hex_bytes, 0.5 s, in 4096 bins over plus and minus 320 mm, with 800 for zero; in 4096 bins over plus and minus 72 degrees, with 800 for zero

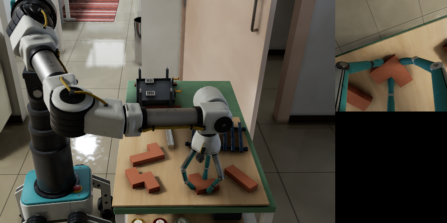R 123 814 873, 0 100 0, -68 0 74, 41, tips 0 -26 198, 25 13 199, -23 13 199. Camera 840, 1 53 85, 100 -2 0

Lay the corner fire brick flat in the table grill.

7A488F69A7FA7FE74CD9B800800800802806806806807803
